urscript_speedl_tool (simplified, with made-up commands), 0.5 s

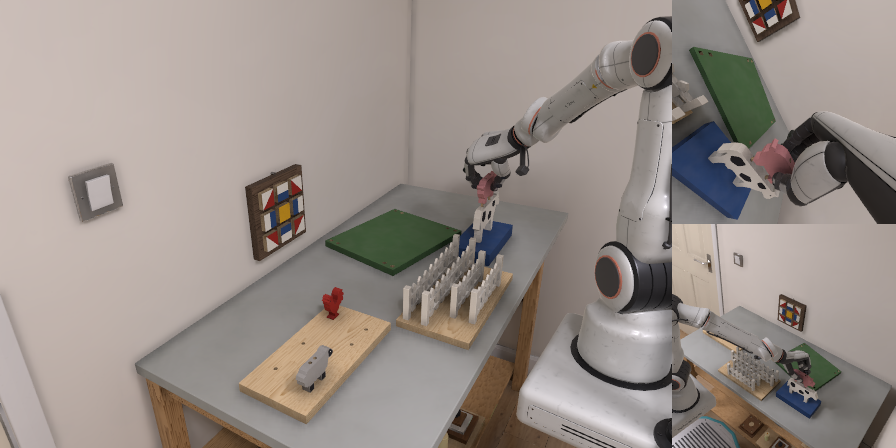R 404 502 1329, 24 85 48, -84 -6 53, 12, tips 21 51 175, 33 84 178, 8 84 177, -14 61 79, -31 60 72. Base. Camera 1453, -2 41 91, 100 4 0

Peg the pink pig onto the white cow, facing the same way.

speedl(in_tool([0.012, -0.001, 0.019, -0.01, 0.00, 0.00]), a=5)
rq_move(255)
set_thumb([0.000, 0.000, 0.000])
set_index([0.000, 0.000, 0.000])
set_middle([0.000, 0.000, 0.000])
set_ring([0.000, 0.000, 0.000])
set_little([0.000, 0.000, 0.000])
set_base([0.000, 0.000, 0.000])
